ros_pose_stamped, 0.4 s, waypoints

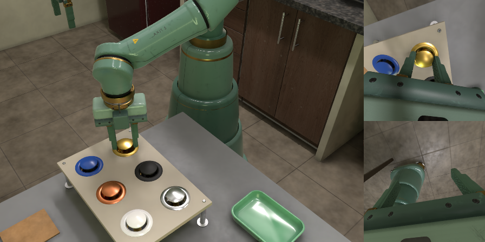R 365 -304 962, 0 0 -100, 0 -100 0, 110. L 467 268 893, 0 1 -100, -89 45 1, 37. Base. Camera 731 845 1481, -46 -61 -64, -81 59 1
right_pose: {position: {x: 0.3647, y: -0.3040, z: 0.9620}, orientation: {x: -1.000, y: 0.000, z: 0.000, w: 0.000}}
right_gripper: {position: 0.1100}
left_pose: {position: {x: 0.4675, y: 0.2676, z: 0.8928}, orientation: {x: -0.525, y: 0.851, z: 0.005, w: 0.001}}
left_gripper: {position: 0.0369}
base: {forward: 0.0000, left: 0.0000, turn_left: 0.000}

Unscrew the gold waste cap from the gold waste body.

right_pose: {position: {x: 0.3644, y: -0.3043, z: 0.9620}, orientation: {x: -1.000, y: 0.000, z: 0.000, w: 0.000}}
left_pose: {position: {x: 0.4677, y: 0.2678, z: 0.8934}, orientation: {x: -0.841, y: 0.541, z: 0.004, w: 0.000}}
left_gripper: {position: 0.0320}
